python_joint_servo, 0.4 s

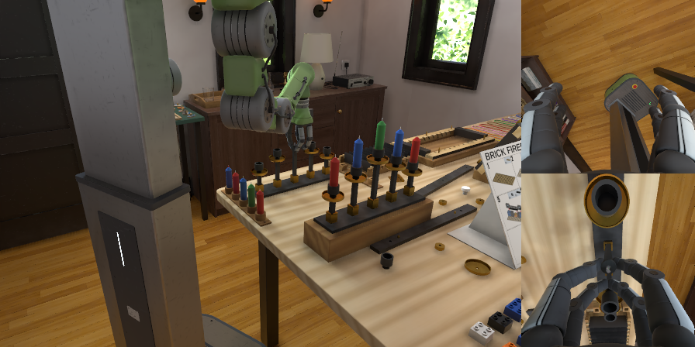R joints -14 1 58 49 129 137 78, 536 -81 147, 1 0 -100, 43 90 1, 6, tips 18 -10 146, 18 12 146, -18 4 147, -18 -6 146. L joints 80 -44 64 92 59 -146 113, 129 464 127, 0 0 -100, 70 -71 0, 126, tips 18 74 147, 18 -74 147, -18 -74 147, -18 74 147. Torso joints 739. Base. Camera -593 -709 599, 75 53 -40, 57 -82 -2
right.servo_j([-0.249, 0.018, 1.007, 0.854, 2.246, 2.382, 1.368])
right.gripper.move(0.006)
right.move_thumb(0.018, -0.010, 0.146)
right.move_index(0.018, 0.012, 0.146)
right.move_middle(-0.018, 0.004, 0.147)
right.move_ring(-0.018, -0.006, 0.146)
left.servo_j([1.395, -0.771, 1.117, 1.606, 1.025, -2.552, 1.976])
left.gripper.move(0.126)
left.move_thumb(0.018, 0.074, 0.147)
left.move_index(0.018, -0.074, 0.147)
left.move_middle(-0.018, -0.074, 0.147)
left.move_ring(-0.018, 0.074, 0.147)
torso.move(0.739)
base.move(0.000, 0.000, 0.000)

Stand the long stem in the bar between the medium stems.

right.servo_j([-0.249, 0.019, 0.991, 0.862, 2.257, 2.367, 1.380])
right.gripper.move(0.000)
right.move_thumb(0.018, 0.008, 0.136)
right.move_index(0.018, -0.015, 0.131)
right.move_middle(-0.018, -0.025, 0.128)
right.move_ring(-0.018, 0.023, 0.129)
